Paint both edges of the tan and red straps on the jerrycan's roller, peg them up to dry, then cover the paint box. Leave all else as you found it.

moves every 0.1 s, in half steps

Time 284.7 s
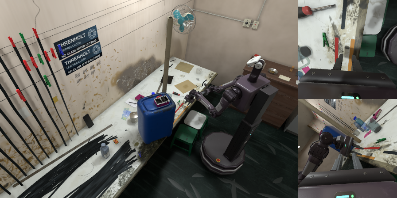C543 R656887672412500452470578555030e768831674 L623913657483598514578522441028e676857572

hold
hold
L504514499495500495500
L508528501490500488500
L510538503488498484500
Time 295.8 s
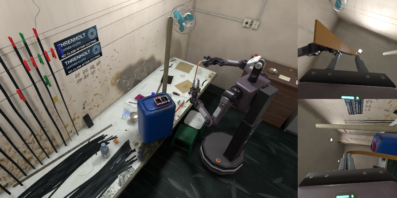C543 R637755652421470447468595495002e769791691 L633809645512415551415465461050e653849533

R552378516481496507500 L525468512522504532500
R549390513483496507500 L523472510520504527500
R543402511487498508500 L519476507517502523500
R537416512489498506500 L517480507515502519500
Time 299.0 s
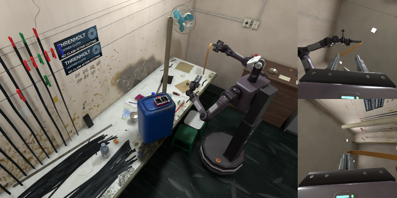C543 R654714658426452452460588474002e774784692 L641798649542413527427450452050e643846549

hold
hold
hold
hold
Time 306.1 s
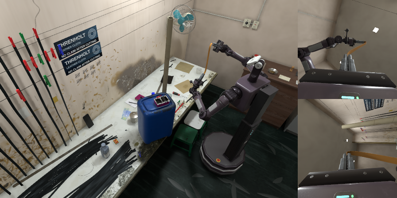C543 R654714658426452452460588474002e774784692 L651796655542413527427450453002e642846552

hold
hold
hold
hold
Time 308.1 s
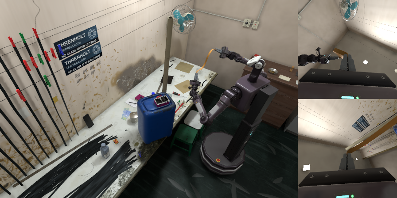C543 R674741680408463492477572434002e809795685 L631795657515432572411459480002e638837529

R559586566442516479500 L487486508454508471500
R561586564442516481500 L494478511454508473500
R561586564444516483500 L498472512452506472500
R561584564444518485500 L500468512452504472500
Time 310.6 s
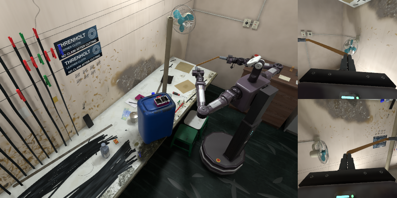C543 R702781710407500537463500407002e839783661 L629781663503500600400500503002e620797519

B498502500
B494507500
B489515500
B483524500
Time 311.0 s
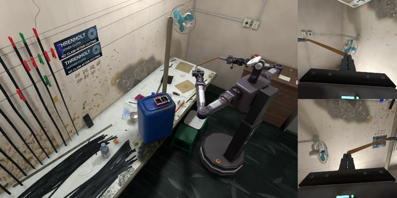C543 R701781707407500537463499407002e838783658 L629781660503501600400500503002e618797516

B477531500
B473537500
B469542499
B466547499
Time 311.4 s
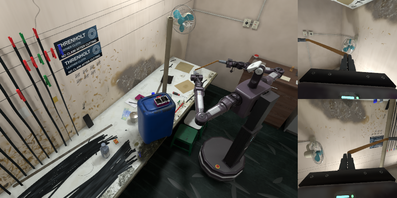C543 R694781688407500537463500407002e831783639 L621781641503500600400500503002e611797497

B463550500
B461552500
B460553500
B461553499
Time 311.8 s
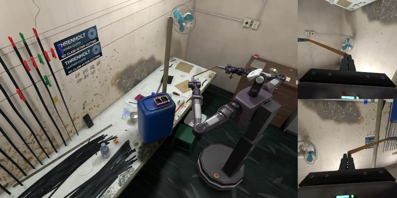C543 R684781661407500537463500407002e821783612 L611781613503500600400500503002e601797470

B462552499
B464549500
B467545500
B470541500
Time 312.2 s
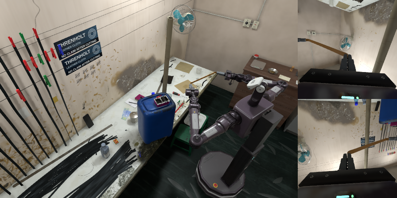C543 R674781635407500538462500407002e811784586 L601781588503500600400500503002e592797445

B474535500
B479528500
R505500505500502500500 B485521499
B491513499
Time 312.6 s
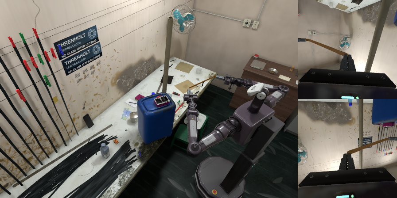C543 R669780620407500538462500407002e806784571 L596781572503500600400500503002e586797430

B496506500
B499505500
B499510498
B498518496
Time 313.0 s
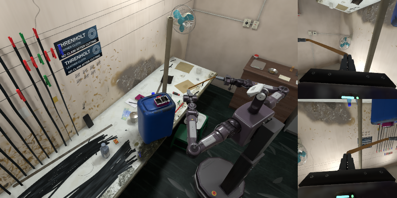C543 R668781618407500538462499407002e804784568 L595781571503501600400500503002e583797427

B498527495
B497535494
B496542492
R502500500 B496548491
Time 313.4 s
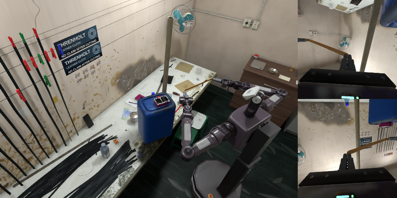C543 R658781610408500540460499408002e794784557 L585781564505500600400500505002e571797421

B496552490
B496556489
B495560488
B495563488
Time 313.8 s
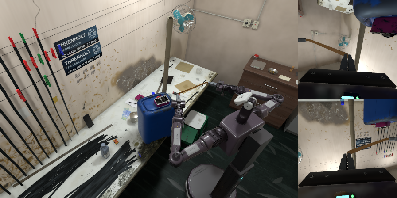C543 R643781596410500543457499410002e777783539 L567781553509500600400500509002e549797410

B495565488
B495565488
B495565488
B495564488
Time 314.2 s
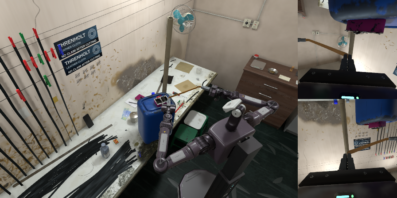C543 R624781581411500546454499411002e755783519 L547781540513500599401500513002e523797399

B495562488
B495558488
B496553489
B496549491
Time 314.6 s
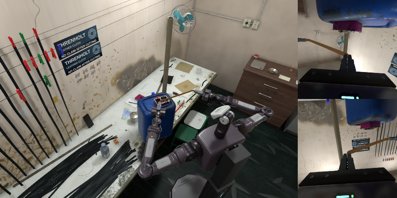C543 R606781567413500549451500413002e736783501 L528781530516500599401500516002e499797390

B497543492
B497537493
B497530494
B498522496
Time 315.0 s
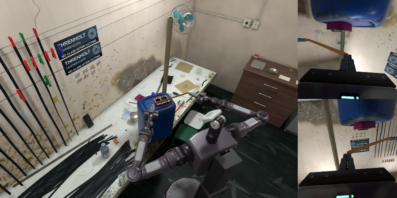C543 R594781559414500551449499414002e723783490 L515781524518500598402500518002e484797384

B499514497
B499506499
hold
hold
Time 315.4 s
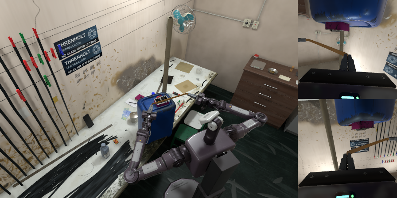C543 R592781558414500552448499414002e720783488 L513781522519500598402500519002e480797383

hold
hold
R500500498500500500500 L499502496500500500500
R504500499 L499500496
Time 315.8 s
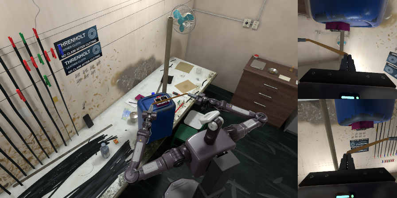C543 R592781558414500551449499414002e720784488 L513781522519501598402500519002e480797383

hold
L496502497
hold
hold
R504500501
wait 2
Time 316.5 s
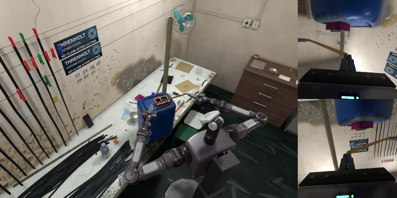C543 R593781558414500551449499414002e720783487 L513781522519501598402500519002e480797383

R493516519500502500500 L486518514500498498500e500526516
R480534537498502498500 L475536533498498498500e499548534
R470548552496502497500 L467546548496498497500e501558545
R469552556496502497500 L464552551496496497500e505556547
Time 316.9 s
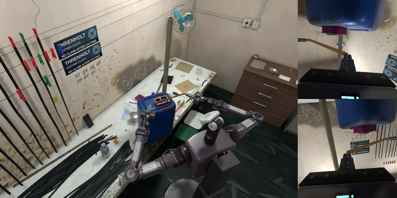C543 R588787564414502551449498414002e716790495 L509787529519502598402501519002e481805389

R474546551498502498500 L469550544496496497500
R480538539498502498500 L475542533
R490528523 L485530518
R499520506 L493522505
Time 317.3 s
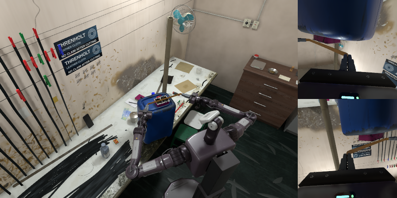C543 R583796573414504550450496414002e710796501 L504795537518504598402503518002e482813396

R498512498 L493514495
R491506495 L485508490
R481502491502502498500 L474506488
R472500486 L464504484
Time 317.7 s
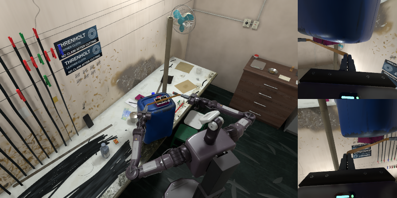C543 R580797572414504550449497414002e708798502 L501797535518504598402503518002e482812394

R461498480 L455502477
R453498477 L447504474500498498500
R451498476 L443504473
R449498476 L443504473
